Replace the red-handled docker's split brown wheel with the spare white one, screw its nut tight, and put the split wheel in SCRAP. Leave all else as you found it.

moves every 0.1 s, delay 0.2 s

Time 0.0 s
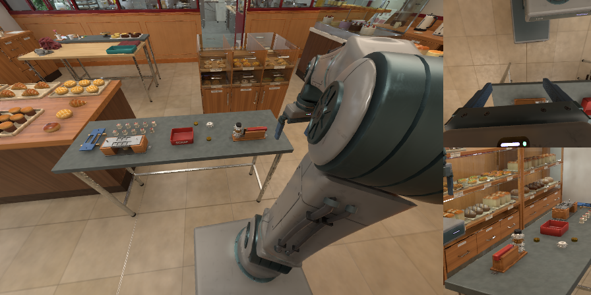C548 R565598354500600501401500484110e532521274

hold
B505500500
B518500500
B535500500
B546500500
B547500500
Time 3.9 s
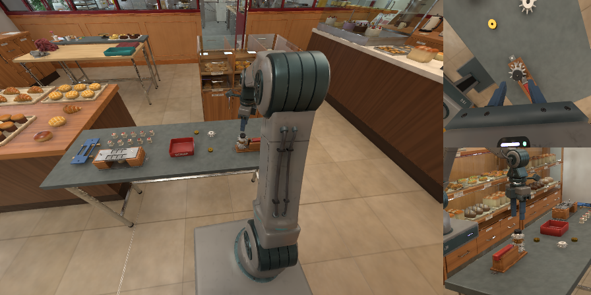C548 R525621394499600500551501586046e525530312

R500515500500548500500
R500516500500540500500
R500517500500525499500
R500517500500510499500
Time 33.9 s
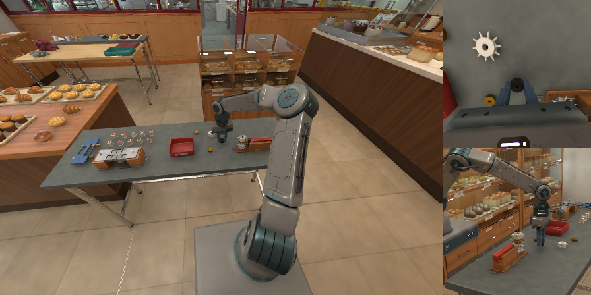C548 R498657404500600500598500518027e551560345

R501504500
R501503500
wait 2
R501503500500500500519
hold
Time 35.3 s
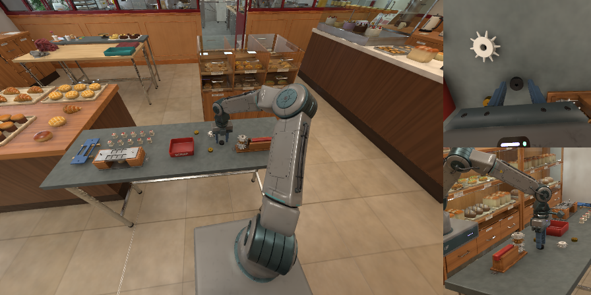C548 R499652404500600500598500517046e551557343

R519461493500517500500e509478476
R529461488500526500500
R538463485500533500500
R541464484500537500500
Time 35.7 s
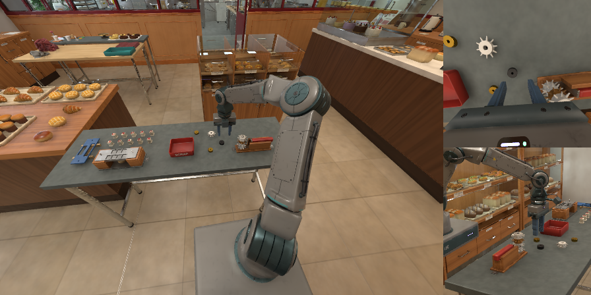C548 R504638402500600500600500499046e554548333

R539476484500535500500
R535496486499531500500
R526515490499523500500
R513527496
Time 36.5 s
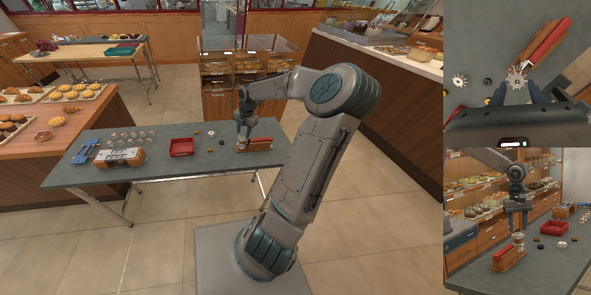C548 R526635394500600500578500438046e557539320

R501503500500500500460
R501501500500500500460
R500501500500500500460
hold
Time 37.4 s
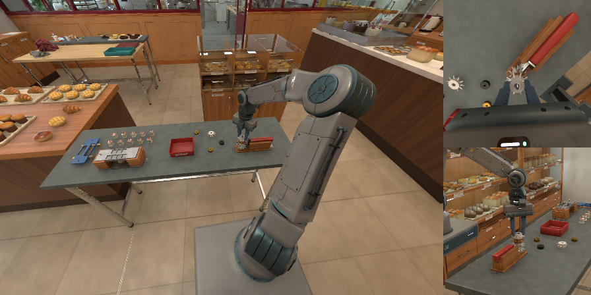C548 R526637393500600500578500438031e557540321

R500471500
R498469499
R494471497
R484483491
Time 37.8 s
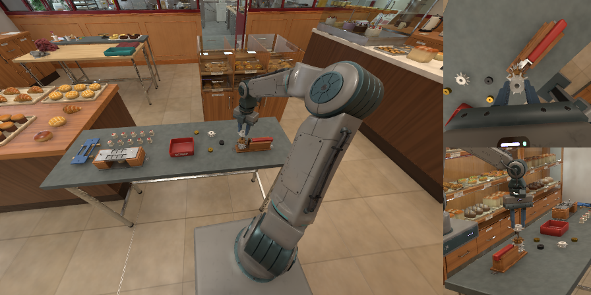C548 R525625393500600500578500438031e555536316

R473498486
R465517482
R463531480
R464540480
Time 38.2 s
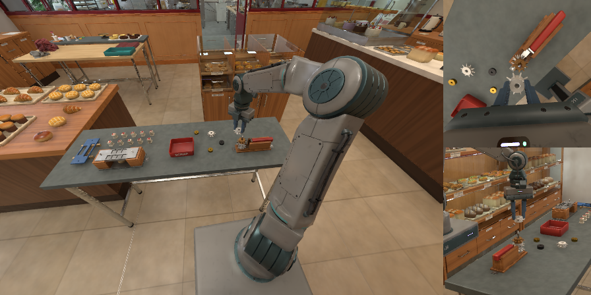C548 R516624388500600500578500438031e551534314

R467542482e492508517
R475542487e494511520
R484542491e495513521
R491537495e496513520
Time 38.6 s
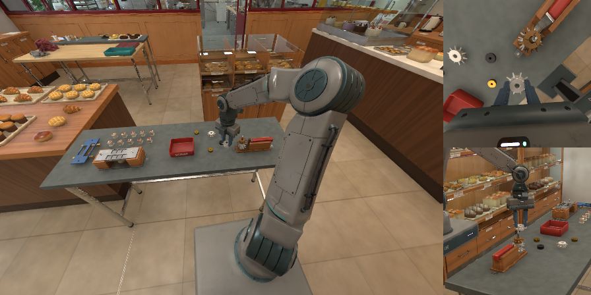C548 R502642381500600500578500438031e547537321

R495531498
R499522499
R500515500
R500507500
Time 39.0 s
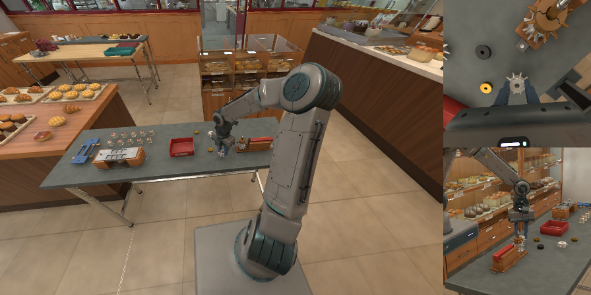C548 R500656379500600500578500438031e545541328

R500504500
hold
hold
R501502500500500500516
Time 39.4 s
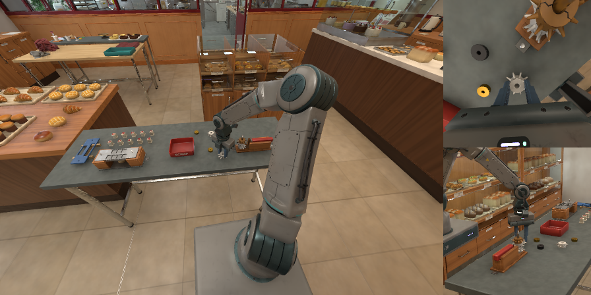C548 R500657380500600500578500438031e545542329

hold
hold
R500501500
R500497500
R500490500
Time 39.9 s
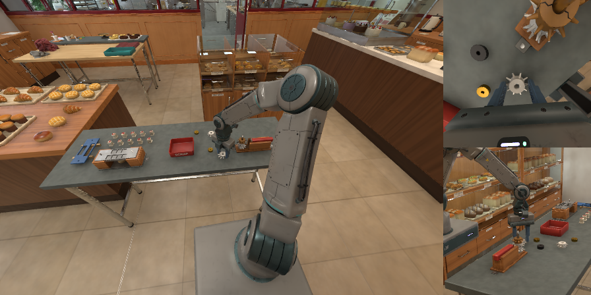C548 R500657380500600500578501438047e545542329

R501478501
R503467501
R508462504
R515461508
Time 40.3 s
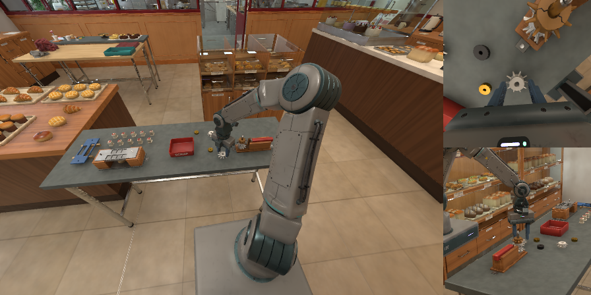C548 R500651380500600500578501438047e546539324

R525462513
R534463517
R540467521
R543471523
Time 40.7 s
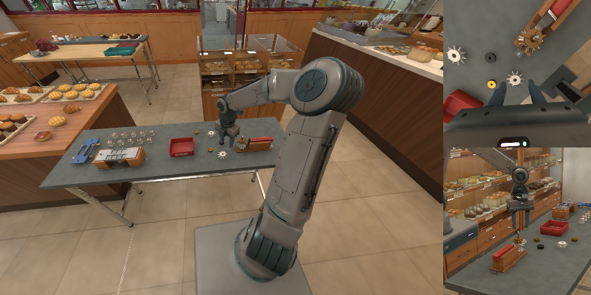C548 R508635384500600501578501438047e550535316

R537488519
R525513513
R513532507
R505537503
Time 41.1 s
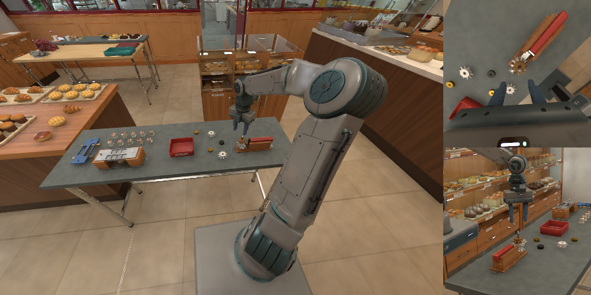C548 R524628393499600500578501438047e555536317

R501531501
R499523500
R500514500
R500507499
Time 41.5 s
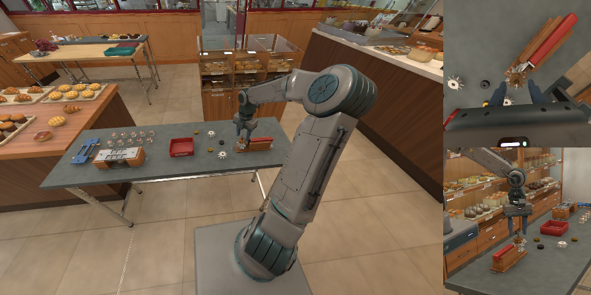C548 R526641393500600500578500438047e557541322

R500503499
hold
hold
R500500500500500500460
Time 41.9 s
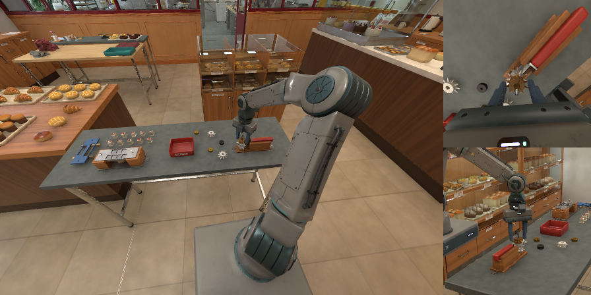C548 R526643393500600500578500438047e557541323

R500500500500500500460
R500501500500500500467
hold
hold
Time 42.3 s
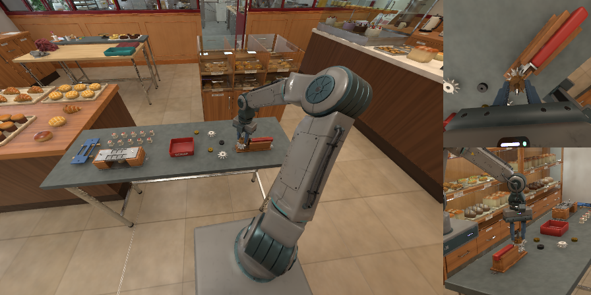C548 R526643393500600501578500438033e557541323

hold
R500494500
R500486500e502497495
R500476500
R500471500
R500469500
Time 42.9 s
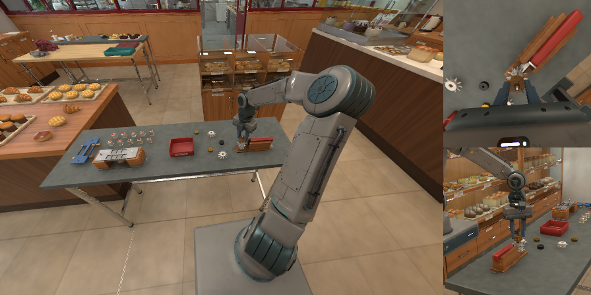C548 R526638393500600501578501438033e558540321

R499469500
R494471500
R484475499
R469485499
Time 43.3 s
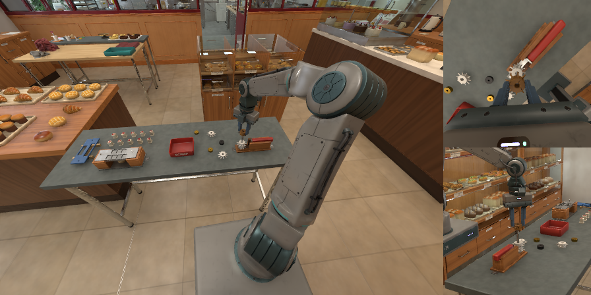C548 R525625393500600501578501438033e555536316

R455495498
R446502498
R443505498
R443507497500500500500
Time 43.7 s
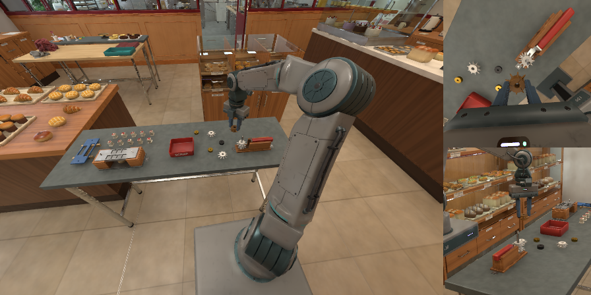C548 R505621392500600500578500438033e549536319

R443508497
R443507498
R443507498
R443507498
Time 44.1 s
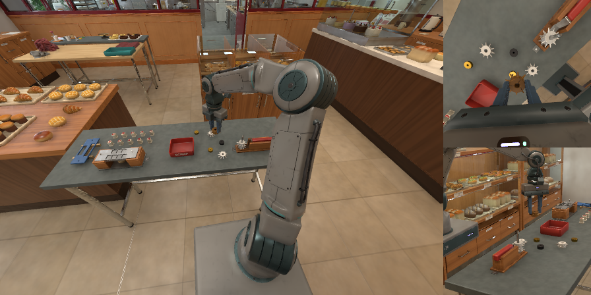C548 R484624391500600500578500438033e538539327

R443507497e470517520
R444507497e469518520
R446508498
R455514498
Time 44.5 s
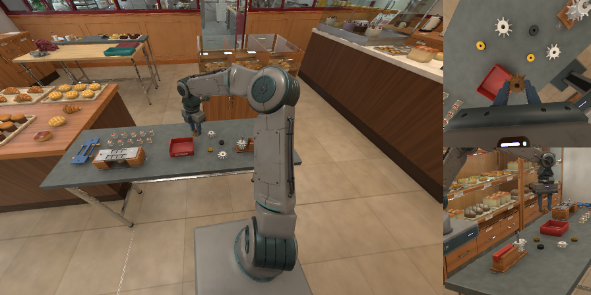C548 R460627390500600500578500438033e525546335

R467521498
R482524499
R492523500
R498516500
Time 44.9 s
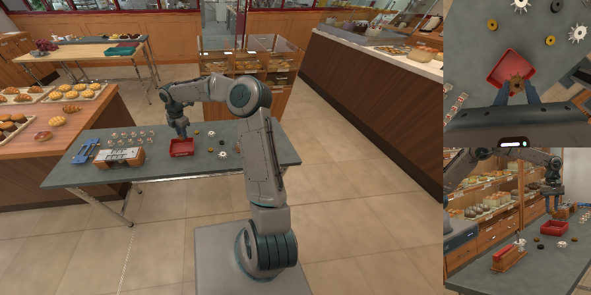C548 R445635389500600500578500438033e515553340

R499507500
R500502500
hold
hold
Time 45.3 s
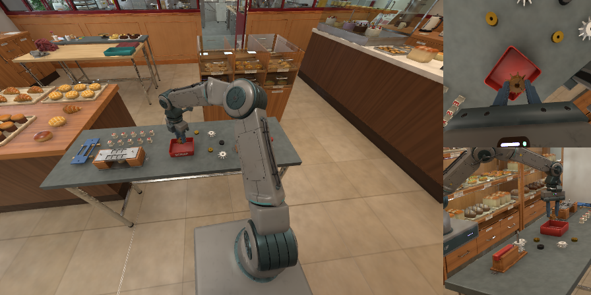C548 R445640389500600500578500438033e514554341

hold
R500505500
R499513501
R498522502
R498527502
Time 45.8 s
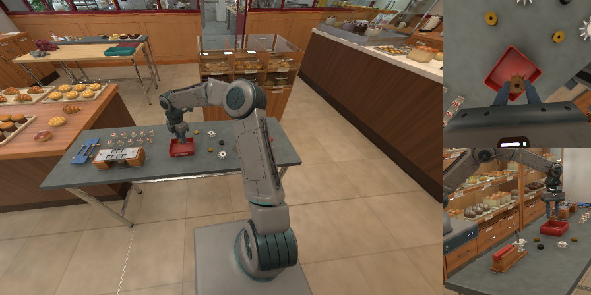C548 R445642389500600500578500438033e514555342

R499527501
R500523499
R501517499
R501512500
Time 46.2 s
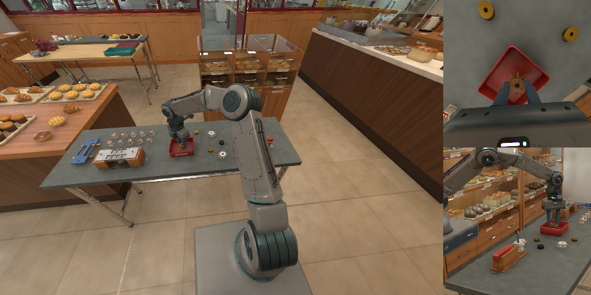C548 R444654390500600500578500438033e512560345

R500507500
R500503500
hold
hold
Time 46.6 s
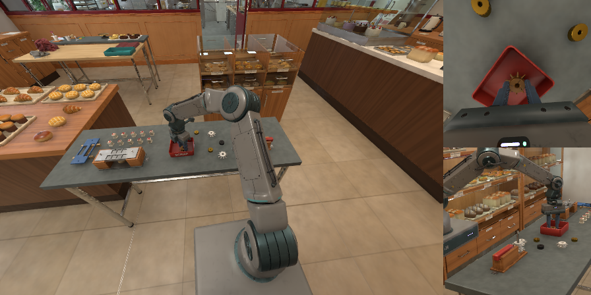C548 R444656390500600500578500438033e512561346

R500502500500500499513
hold
hold
hold
R500497500
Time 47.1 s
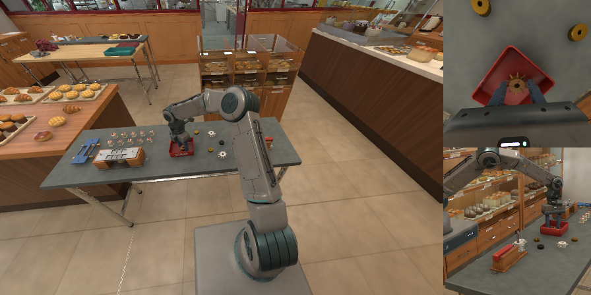C548 R444656390501600500578500438046e511561346

R500490500
R500479500
R501468500
R506465505
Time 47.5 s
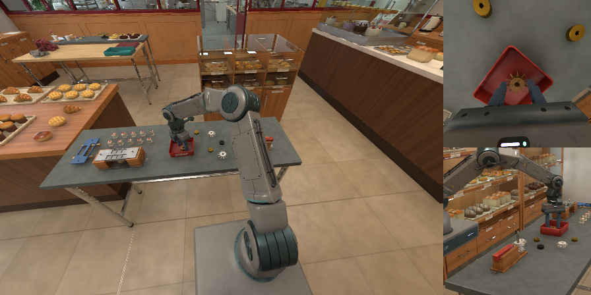C548 R444650390501600500578500438046e512559345

R514467512
R526477522e519497501
R536488530
R542497535
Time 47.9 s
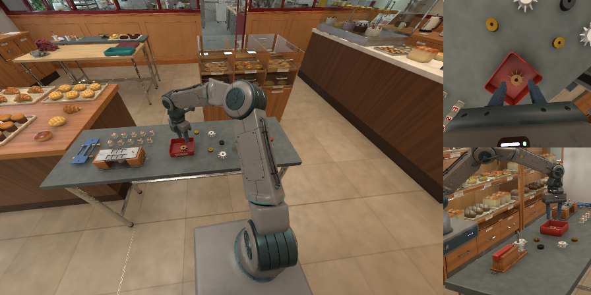C548 R450639395500600501579500438046e516555343

R543499536
R543499536
R543500536
R539506532500500500500
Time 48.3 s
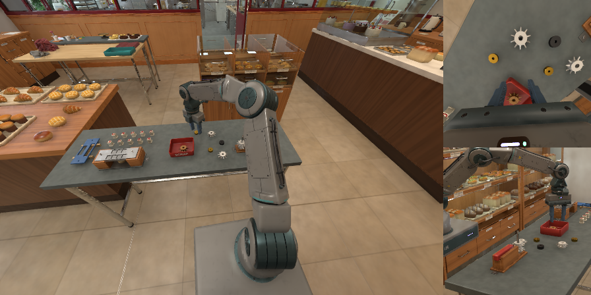C548 R470638411500600500578500438046e525558346

R530514525
R520520516
R510523508
R504519503
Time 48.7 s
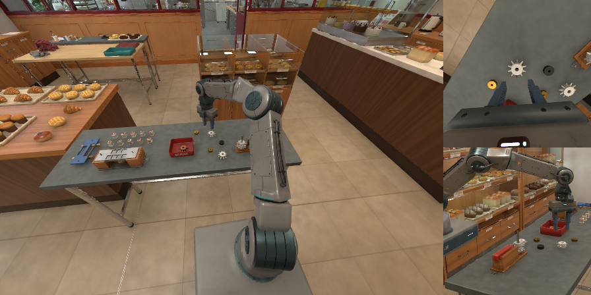C548 R480643420500600500579500438046e530564350

R501511501
hold
R500500499
hold
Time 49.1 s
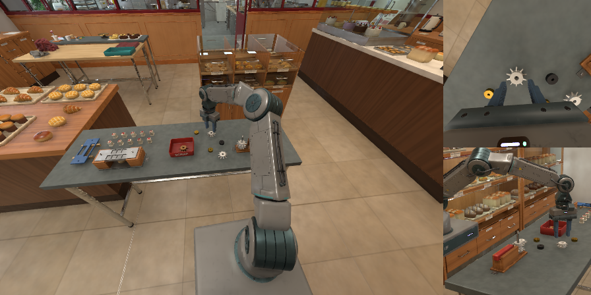C548 R481648421501600500578500438046e530566352

R500500500
hold
R500504501
R500512502500500501500
R500518502
R500520501
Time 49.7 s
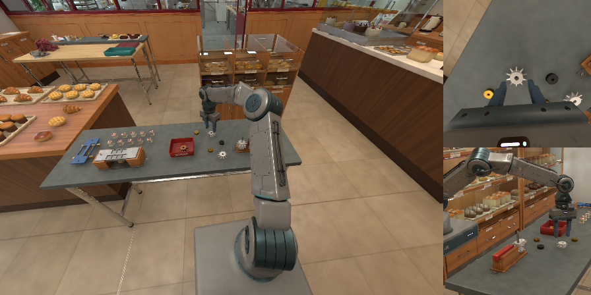C548 R481650422500600500579500438046e530567353

R500516500
R500510500
hold
R500501500
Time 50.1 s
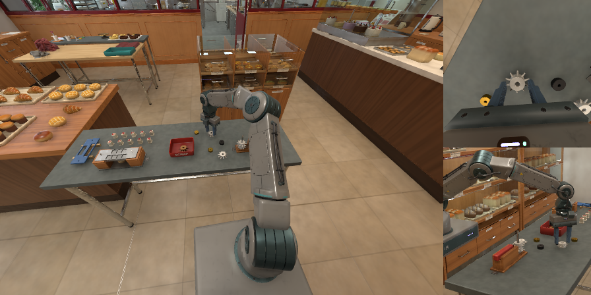C548 R481657422500600500579500438046e530570354

R500500500500500500460
R500500500499500500460
R500501500499500500460
R500501500500500500500
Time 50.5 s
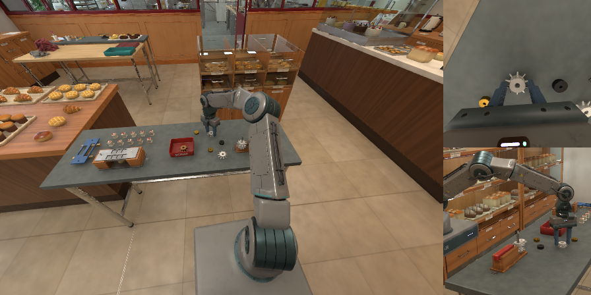C548 R481657422500600500578500438031e530570354

hold
hold
hold
hold
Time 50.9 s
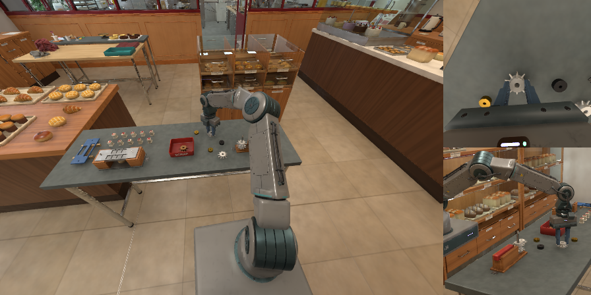C548 R481657422500600500578500438031e530570354

R500494500
R501484500
R503471499
R508464495e509484490
R518462489
R529465481
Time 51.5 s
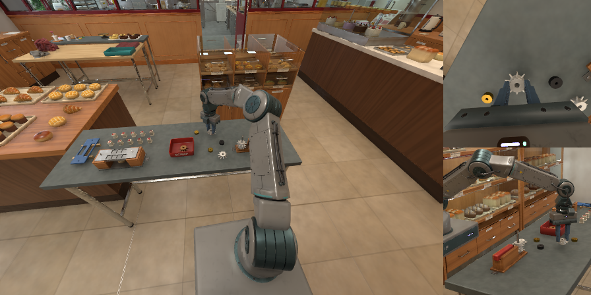C548 R482649421500600500578500438031e532565351

R537468476
R542471472
R544473471
R545473471
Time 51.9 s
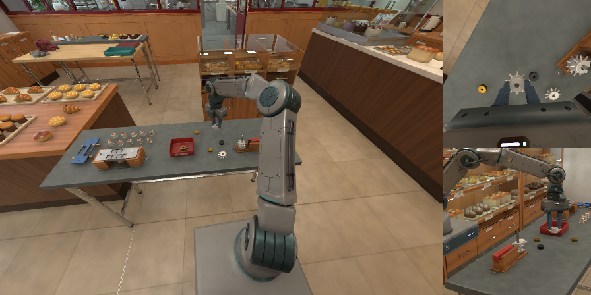C548 R497633412500600500578501438031e543552340

R544473471
R543474472
R540482474
R534494478
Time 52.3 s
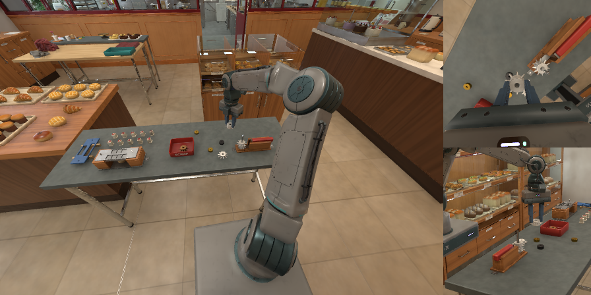C548 R513623401500600500578501438031e552540323

R522509486
R510518493
R503516498
R501508500
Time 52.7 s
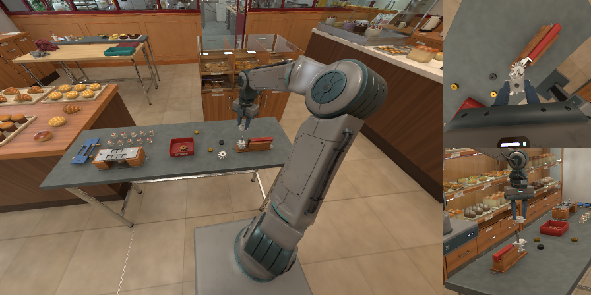C548 R525623394500600500578500438031e556536316

hold
hold
hold
R499506500
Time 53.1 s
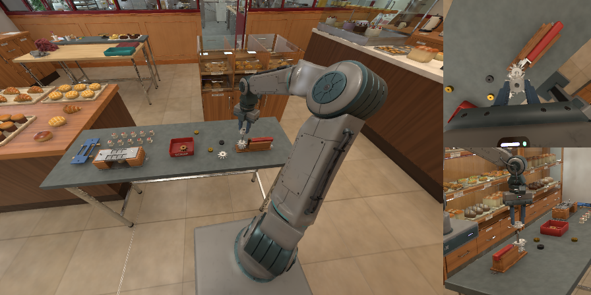C548 R526626393500600500578500438031e556537316

R499512499
R499514500
R500512500
R500511500
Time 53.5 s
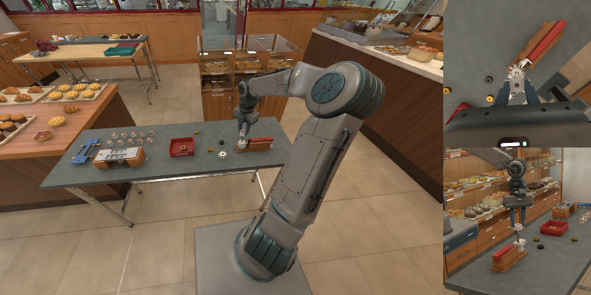C548 R526630393500600500578500438031e556538318

R500512500
R500516500
R500521500e506508509
R499521500
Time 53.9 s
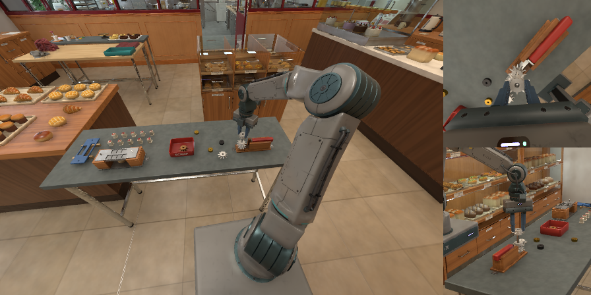C548 R526635393500600500578500438031e557539320

R500517500
R500511500
R500506500
hold
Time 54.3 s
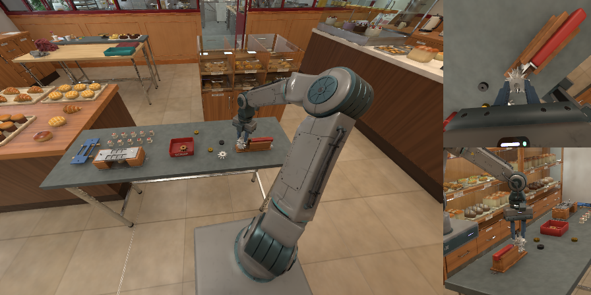C548 R526643393500600500578500438031e559542323

hold
R500501500500500500516
hold
hold
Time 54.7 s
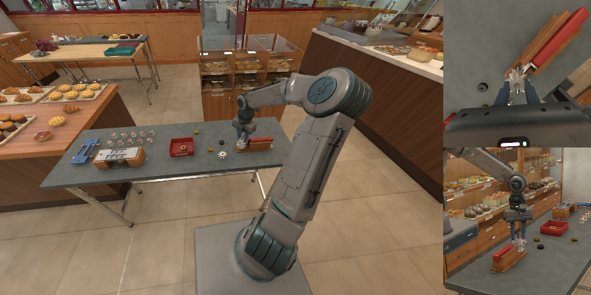C548 R526643393500600500579500438047e559542323

hold
R500497500
R500490500
R500479500
